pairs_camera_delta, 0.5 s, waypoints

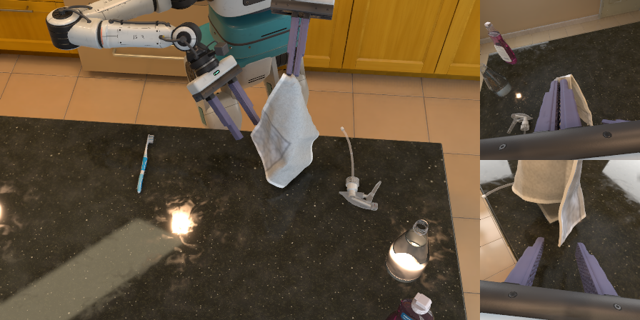R 16 -80 1510, 54 81 22, -69 58 -44, 54. L 111 -188 1295, -14 99 -2, -98 -14 11, 3. Camera 2158, 0 -61 -80

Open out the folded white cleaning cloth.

R: position x=+22 y=+14 z=-8 rotation rx=-1.9 ry=+4.2 rz=+2.0 | L: position x=+0 y=+0 z=+0 rotation rx=+0.0 ry=+0.0 rz=+0.0 grip=+1
